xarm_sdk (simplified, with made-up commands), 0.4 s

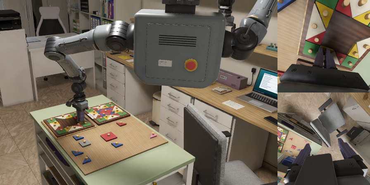R 495 -219 531, 0 0 -100, 0 -100 0, 94. L 322 548 41, 0 0 -100, 56 83 0, 11. Base. Camera -1138 -34 866, 91 15 -39, 17 -99 2
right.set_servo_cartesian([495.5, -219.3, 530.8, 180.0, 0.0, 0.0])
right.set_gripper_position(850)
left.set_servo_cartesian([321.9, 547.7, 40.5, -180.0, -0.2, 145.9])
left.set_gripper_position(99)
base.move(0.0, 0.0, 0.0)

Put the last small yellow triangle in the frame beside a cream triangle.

right.set_servo_cartesian([495.6, -219.2, 530.8, 180.0, 0.0, 0.0])
left.set_servo_cartesian([323.1, 546.3, 35.3, -180.1, -0.2, 145.9])
left.set_gripper_position(4)
base.move(-0.1, 0.0, 0.0)
